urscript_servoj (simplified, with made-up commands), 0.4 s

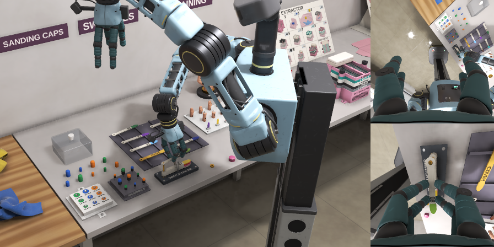R joints 81 51 -112 123 -100 72 -54, 306 -163 81, -20 1 -98, 60 -79 -13, 7, tips 19 -12 130, 19 11 130, -19 12 130, -19 -11 131. L joints 154 6 -139 46 -23 115 -64, 454 141 624, 0 0 -100, 0 -100 0, 112, tips 19 66 131, 19 -66 131, -19 -66 131, -19 66 131. Torso joints 771. Base. Camera 187 1280 1168, 5 -84 -55, -100 -8 3
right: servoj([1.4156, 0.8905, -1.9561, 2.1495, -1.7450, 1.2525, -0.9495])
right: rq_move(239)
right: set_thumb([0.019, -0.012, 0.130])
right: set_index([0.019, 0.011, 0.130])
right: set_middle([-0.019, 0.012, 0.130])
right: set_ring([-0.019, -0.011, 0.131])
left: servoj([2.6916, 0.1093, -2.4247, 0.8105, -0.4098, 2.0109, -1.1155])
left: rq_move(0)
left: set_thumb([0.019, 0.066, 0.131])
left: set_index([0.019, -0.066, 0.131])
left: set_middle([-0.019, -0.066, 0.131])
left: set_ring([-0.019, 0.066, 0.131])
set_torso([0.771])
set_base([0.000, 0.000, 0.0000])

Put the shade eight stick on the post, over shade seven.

right: servoj([1.3765, 0.8830, -1.9950, 2.1659, -1.8941, 1.2030, -0.8601])
right: rq_move(255)
right: set_thumb([0.019, -0.004, 0.127])
right: set_index([0.019, -0.004, 0.124])
right: set_middle([-0.019, -0.003, 0.124])
right: set_ring([-0.019, 0.004, 0.124])
set_base([0.000, 0.000, -0.0002])
